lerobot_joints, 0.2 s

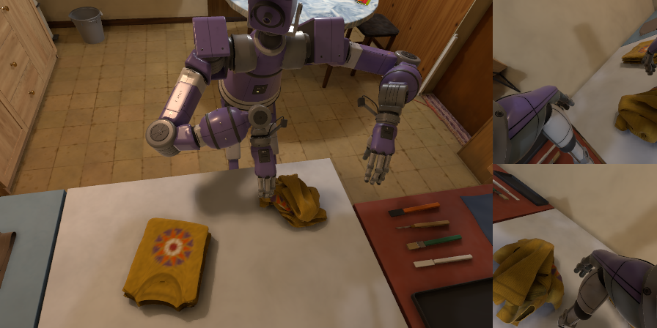R joints 91 37 -72 135 36 -104 82, 431 -61 907, -1 0 -100, 100 0 -1, 83, tips 15 -2 124, 21 96 126, 4 95 125, -12 95 122. L joints 65 78 -28 130 68 -54 25, 488 237 1002, 23 -11 -97, -88 41 -26, 96, tips 15 12 123, 21 -106 124, 4 -106 125, -13 -107 122. Torso joints 389. Base. Camera 948 -264 1695, -60 16 -79, 18 98 5
{"right_j1.pos": 90.9, "right_j2.pos": 36.6, "right_j3.pos": -71.9, "right_j4.pos": 135.2, "right_j5.pos": 35.7, "right_j6.pos": -104.1, "right_j7.pos": 82.2, "right_grip.pos": 86, "right_thumb_x.pos": 15.2, "right_thumb_y.pos": -1.9, "right_thumb_z.pos": 124.4, "right_index_x.pos": 21.0, "right_index_y.pos": 96.5, "right_index_z.pos": 125.6, "right_middle_x.pos": 4.0, "right_middle_y.pos": 94.9, "right_middle_z.pos": 125.3, "right_ring_x.pos": -12.5, "right_ring_y.pos": 95.1, "right_ring_z.pos": 121.6, "left_j1.pos": 65.4, "left_j2.pos": 78.1, "left_j3.pos": -28.4, "left_j4.pos": 129.6, "left_j5.pos": 67.5, "left_j6.pos": -54.3, "left_j7.pos": 25.3, "left_grip.pos": 100, "left_thumb_x.pos": 15.1, "left_thumb_y.pos": 12.0, "left_thumb_z.pos": 123.1, "left_index_x.pos": 21.1, "left_index_y.pos": -105.7, "left_index_z.pos": 124.2, "left_middle_x.pos": 4.0, "left_middle_y.pos": -106.3, "left_middle_z.pos": 125.3, "left_ring_x.pos": -12.5, "left_ring_y.pos": -106.8, "left_ring_z.pos": 121.6, "t1.pos": 389.5, "forward.pos": 0.0, "left.pos": 0.0, "turn_left.pos": 0.0}

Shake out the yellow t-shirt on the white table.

{"right_j1.pos": 88.5, "right_j2.pos": 36.3, "right_j3.pos": -74.4, "right_j4.pos": 132.8, "right_j5.pos": 31.4, "right_j6.pos": -101.5, "right_j7.pos": 81.7, "right_grip.pos": 78, "right_thumb_x.pos": 15.2, "right_thumb_y.pos": 6.1, "right_thumb_z.pos": 125.3, "right_index_x.pos": 21.0, "right_index_y.pos": 92.5, "right_index_z.pos": 126.6, "right_middle_x.pos": 4.0, "right_middle_y.pos": 94.2, "right_middle_z.pos": 125.3, "right_ring_x.pos": -12.5, "right_ring_y.pos": 94.5, "right_ring_z.pos": 121.6, "left_j1.pos": 65.5, "left_j2.pos": 78.1, "left_j3.pos": -28.3, "left_j4.pos": 129.6, "left_j5.pos": 67.6, "left_j6.pos": -54.3, "left_j7.pos": 25.3, "left_grip.pos": 100, "left_thumb_x.pos": 15.1, "left_thumb_y.pos": 12.0, "left_thumb_z.pos": 123.1, "left_index_x.pos": 21.1, "left_index_y.pos": -105.7, "left_index_z.pos": 124.2, "left_middle_x.pos": 4.0, "left_middle_y.pos": -106.3, "left_middle_z.pos": 125.3, "left_ring_x.pos": -12.5, "left_ring_y.pos": -106.8, "left_ring_z.pos": 121.6, "t1.pos": 389.6, "forward.pos": -0.1, "left.pos": 0.1, "turn_left.pos": 0.0}
